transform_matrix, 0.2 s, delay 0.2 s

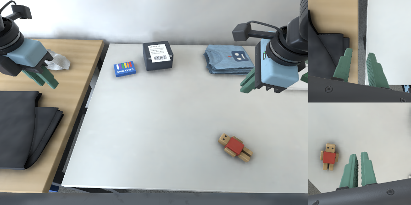R 461 -236 968, 20 0 -98, 95 -26 19, 7. L 474 280 970, 11 0 -99, -25 -97 -2, 27. Base. Head 0 54. Camera 200 0 1259, 58 0 -81, 0 -100 0
right matrix: 0.256 0.945 0.202 0.461 0.965 -0.262 0.003 -0.236 0.056 0.194 -0.979 0.968; gripper: 0.007
left matrix: 0.962 -0.250 0.113 0.474 -0.251 -0.968 -0.005 0.280 0.110 -0.024 -0.994 0.970; gripper: 0.027
base: 0.000 0.000 0.000
head: 0.001 0.950

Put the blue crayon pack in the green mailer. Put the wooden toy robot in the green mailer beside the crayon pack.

right matrix: 0.317 0.934 0.165 0.442 0.947 -0.322 0.003 -0.239 0.056 0.155 -0.986 0.958; gripper: 0.021
left matrix: 0.976 -0.167 0.140 0.517 -0.167 -0.986 -0.005 0.251 0.139 -0.018 -0.990 0.964; gripper: 0.040
